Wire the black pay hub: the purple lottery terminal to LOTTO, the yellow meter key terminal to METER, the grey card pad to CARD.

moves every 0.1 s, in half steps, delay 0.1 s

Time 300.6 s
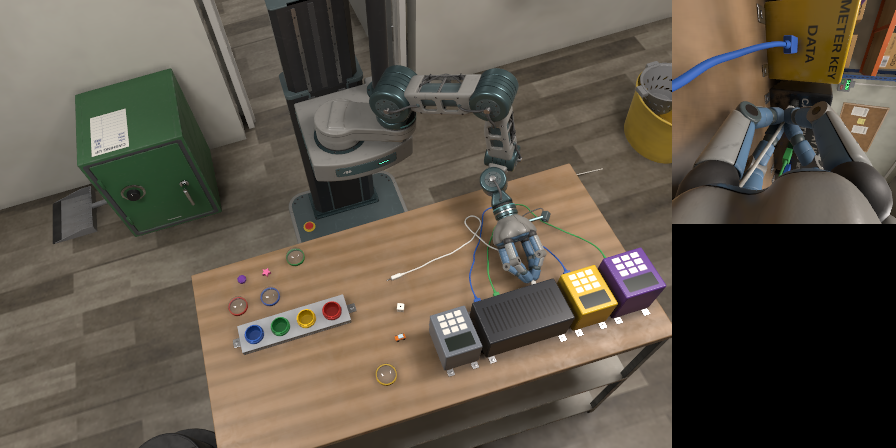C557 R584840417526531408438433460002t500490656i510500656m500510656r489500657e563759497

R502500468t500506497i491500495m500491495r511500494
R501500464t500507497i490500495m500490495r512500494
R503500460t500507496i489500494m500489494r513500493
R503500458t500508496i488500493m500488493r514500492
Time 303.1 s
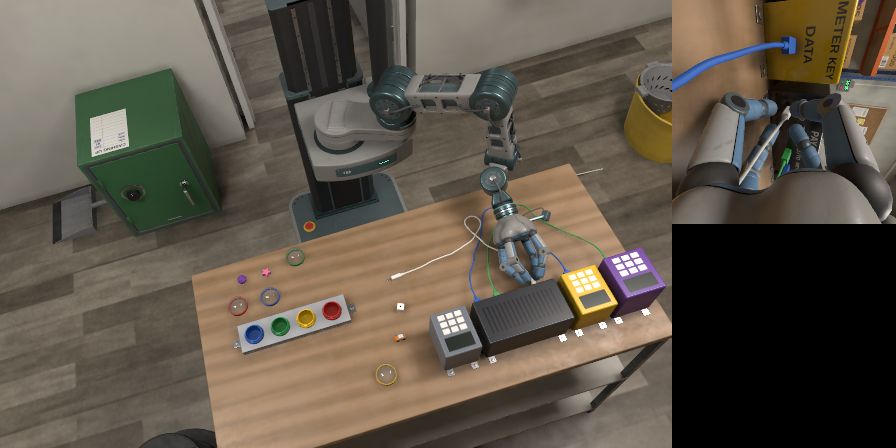C557 R584839417526531409438433460036t500472657i526500657m500527657r473500657e563759497

R491486524i501500500
R491470535r501500500
R490448537500502500500
R485432528502512501500
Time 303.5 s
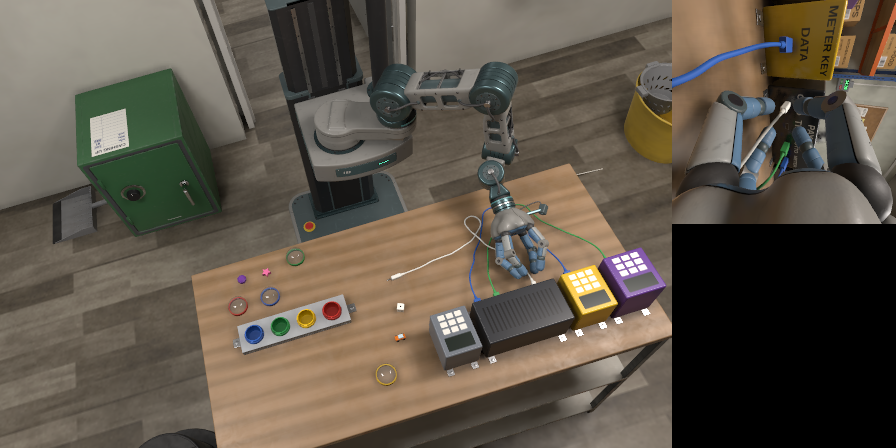C557 R582836422526531409438433459041t500470657i530500657m500530657r470500657e563756501

R477426521504526501500
R468430515506534500500m500499500
R461440513508538501500
R453452510508538501500
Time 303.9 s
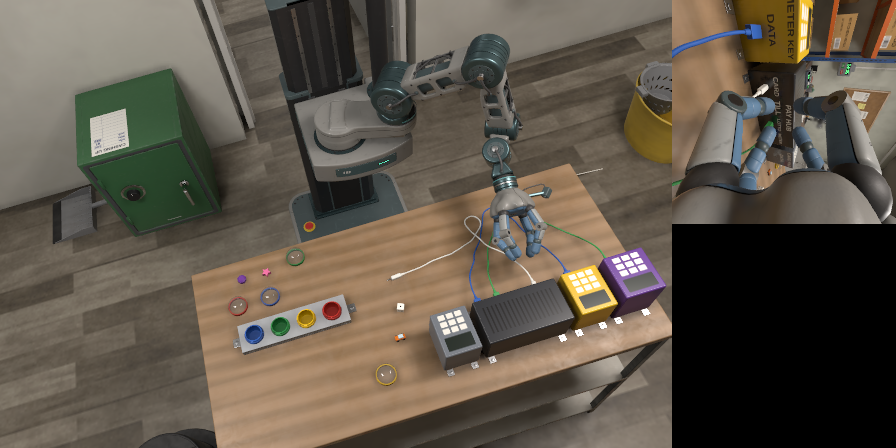C557 R577822427513533407433433467041t500470657i530500657m500530657r470500657e557741510

R450466508509538499500
R445476509509538499500
R441482507509540499500
R444488506509540499500
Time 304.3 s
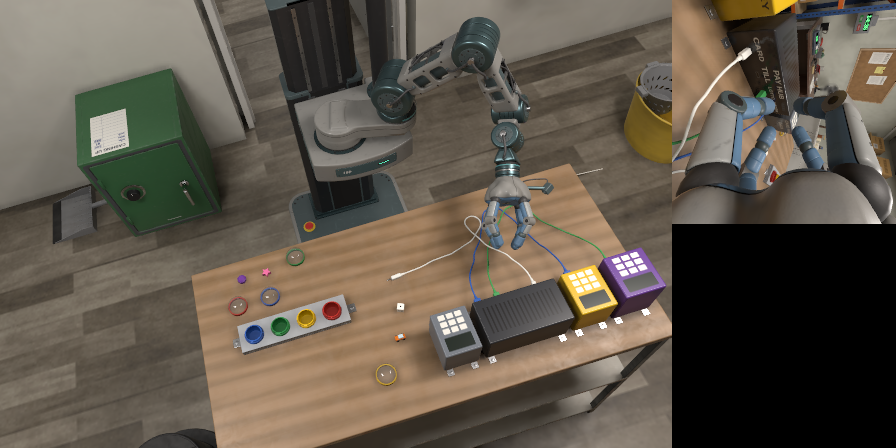C557 R566814429488539409426435482040t500470657i530500657m500530657r470500657e552734514

R444492506507538498500
R444496506507538498500
R444498506508538497500
R444502506508538497500
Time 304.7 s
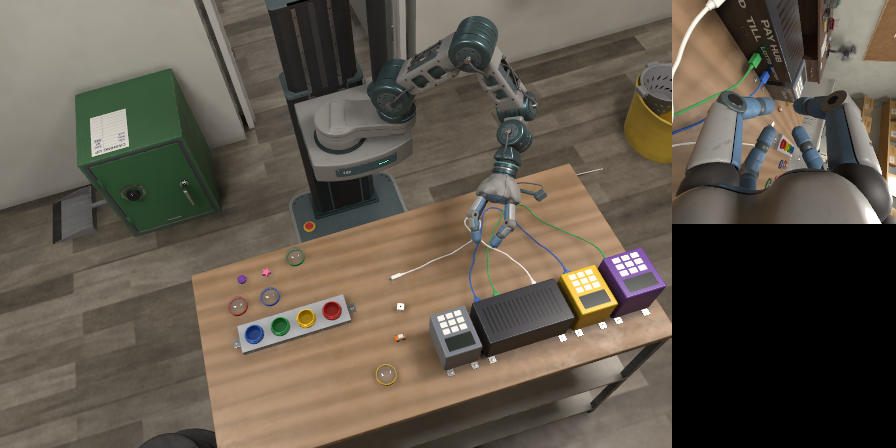C557 R554812430464545418423437499040t500470657i530500657m500530657r470500657e550733512

R444506506506538496500
R444510506506538496500
R442514505507538494500
R442522505507538494500
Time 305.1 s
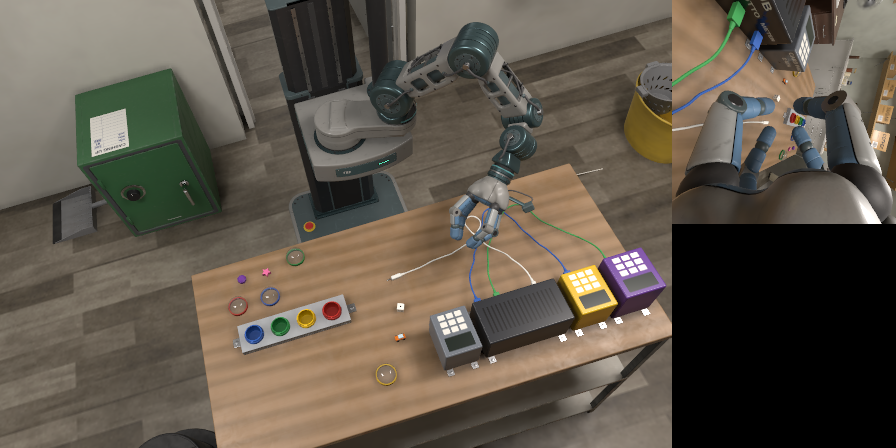C557 R541813432445550433423439517040t500470657i530500657m500530657r470500657e550734508

R444530506507536494500
R447538505507536494500
R449546504505536493500
R454550503502534494500
